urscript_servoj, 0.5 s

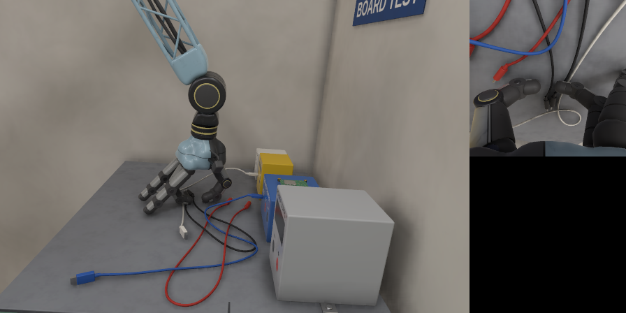R joints -7 69 -17 82 -141 -36 -23, 810 -23 5, 0 11 -99, -99 16 1, 23, tips 0 -24 158, 30 125 157, 0 22 160, -30 125 157. Torso joints 682. Camera 413 -744 378, 55 79 -29, 83 -55 7
servoj([-0.1196, 1.2017, -0.2898, 1.4286, -2.4696, -0.6310, -0.3982])
rq_move(216)
set_thumb([0.000, -0.024, 0.158])
set_index([0.030, 0.125, 0.157])
set_middle([0.000, 0.022, 0.160])
set_ring([-0.030, 0.125, 0.157])
set_torso([0.682])

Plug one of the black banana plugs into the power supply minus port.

servoj([-0.1312, 1.2365, -0.3137, 1.3397, -2.4731, -0.6785, -0.3624])
set_thumb([0.000, -0.024, 0.157])
set_middle([0.000, 0.022, 0.161])
set_ring([-0.030, 0.125, 0.158])
